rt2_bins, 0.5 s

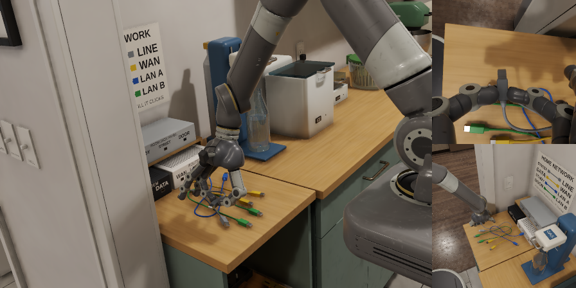R 554 110 77, 4 31 -95, 99 10 8, 9, tips 0 -19 157, 30 94 176, 0 14 160, -30 94 176. Base. Camera -203 773 662, 68 -62 -38, -70 -71 -10

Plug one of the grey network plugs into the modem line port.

0 158 127 130 126 128 56 255 128 128 128 128 128 128 128 127 128 128 128 128 128 128 128
